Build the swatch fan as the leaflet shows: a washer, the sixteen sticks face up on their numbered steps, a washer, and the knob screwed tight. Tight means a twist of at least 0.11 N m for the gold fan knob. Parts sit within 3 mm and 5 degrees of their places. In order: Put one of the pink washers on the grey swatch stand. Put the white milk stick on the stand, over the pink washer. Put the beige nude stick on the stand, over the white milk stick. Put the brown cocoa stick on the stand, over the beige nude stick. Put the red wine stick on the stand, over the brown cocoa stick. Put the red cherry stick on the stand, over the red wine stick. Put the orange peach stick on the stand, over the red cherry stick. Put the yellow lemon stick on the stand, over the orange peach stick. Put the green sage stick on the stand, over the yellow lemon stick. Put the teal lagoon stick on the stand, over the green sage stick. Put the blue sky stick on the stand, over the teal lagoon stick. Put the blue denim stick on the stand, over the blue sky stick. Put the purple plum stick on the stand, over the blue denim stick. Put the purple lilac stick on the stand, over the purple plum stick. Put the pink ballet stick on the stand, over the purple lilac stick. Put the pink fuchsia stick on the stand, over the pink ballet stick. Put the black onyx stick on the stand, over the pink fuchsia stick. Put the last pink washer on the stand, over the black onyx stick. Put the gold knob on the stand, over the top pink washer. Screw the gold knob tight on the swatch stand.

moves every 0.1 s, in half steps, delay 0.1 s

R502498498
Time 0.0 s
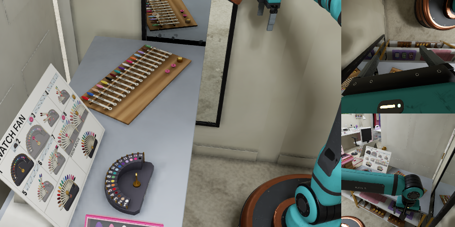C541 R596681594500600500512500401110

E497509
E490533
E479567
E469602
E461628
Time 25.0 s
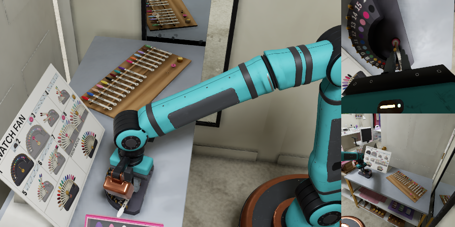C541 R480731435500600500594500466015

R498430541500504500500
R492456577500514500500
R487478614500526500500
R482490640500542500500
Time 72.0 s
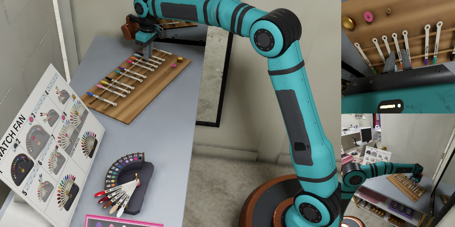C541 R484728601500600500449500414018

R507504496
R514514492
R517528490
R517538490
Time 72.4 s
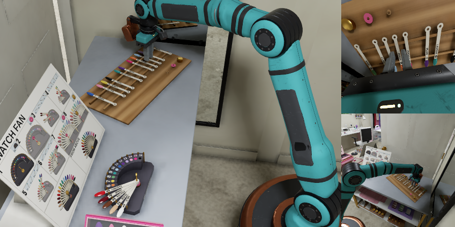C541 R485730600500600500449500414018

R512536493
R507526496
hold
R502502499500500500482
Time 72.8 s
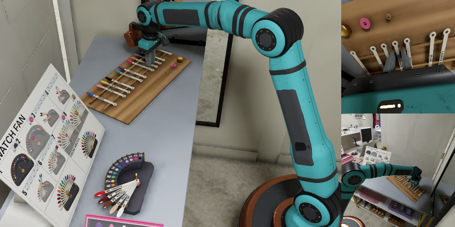C541 R487736599500600500449500414018

hold
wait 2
R502496499
R502484499
R501464497
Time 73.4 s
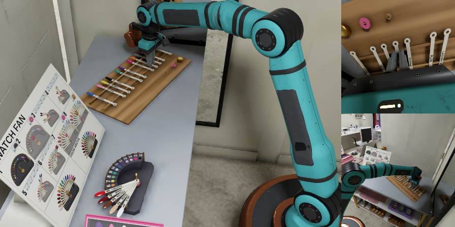C541 R487736600500600500449500414008

R500432488
R500408472501498502500
R498410438500496500500
R496430403500492500500
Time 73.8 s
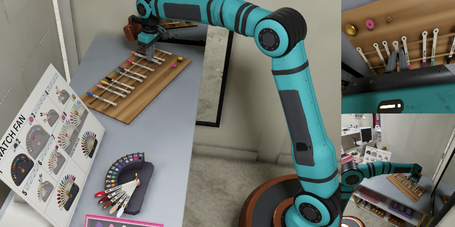C541 R487726597500600500450500414008

R492458371500488500500
R493480353500484500500
R491492344500480500500
R491496341500476500500
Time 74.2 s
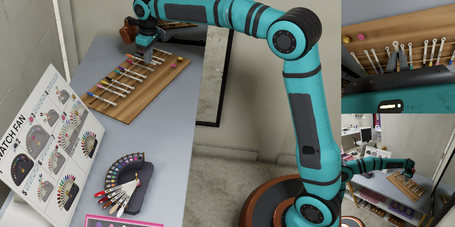C541 R485719573500600501458501409008

R491498341498474501500
R491496341498472501500
R491498341498472501500
R490496339498470501500
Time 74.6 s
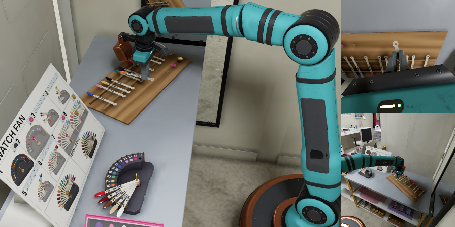C541 R483719549500600501470501404008

R491498338498472501500
R490498340498472500500
R491498339498472500500
R489498340498470500500
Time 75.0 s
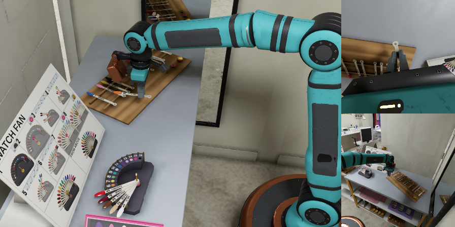C541 R482719523500600501487501401008

R490496340498470500500
R491498340498470500500
R490496340498472500500
R491496340500472500500
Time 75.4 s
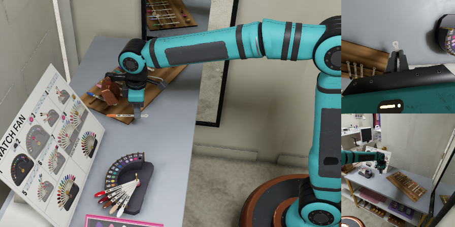C541 R480719496500600501504501400008

R490498339500474500500
R489498338498476500500
R489498339498480502500
R490498342498484502500
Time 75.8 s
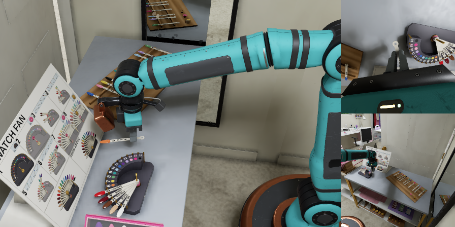C541 R478719469500600501519501402008

R491498357
R494500377498494500500
R494504410
R495510437
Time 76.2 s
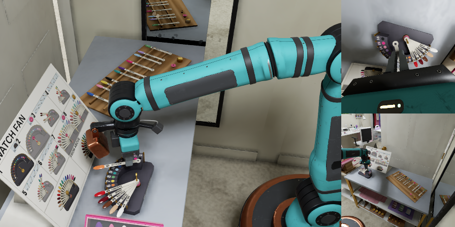C541 R476719444500600501525501403008

R496512466
R500512484
R502508494
hold
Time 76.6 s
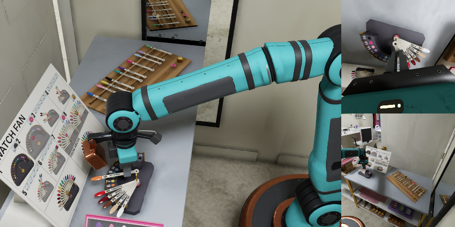C541 R476721439500600500525500403008

hold
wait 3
R501498502
hold
R501498502
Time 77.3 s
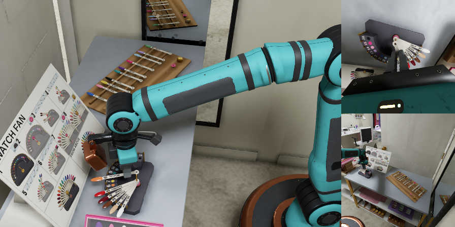C541 R476722439500600500525500403008

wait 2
R502500501
R502502501
R502504501
R502508501
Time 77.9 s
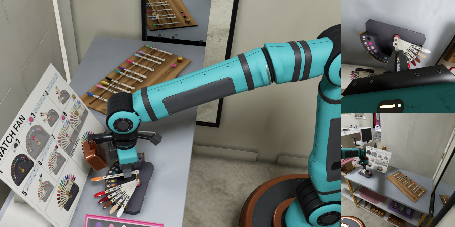C541 R476722439500600500525500403008

R502510501
R502516501
R502526501
R502536501
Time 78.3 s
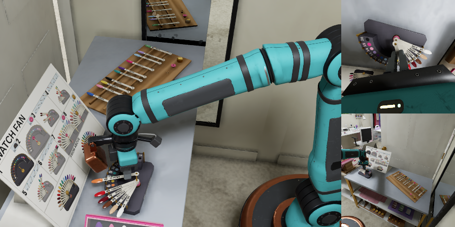C541 R476725439500600500525500403008

R502540501
R500538500
R502526501
hold
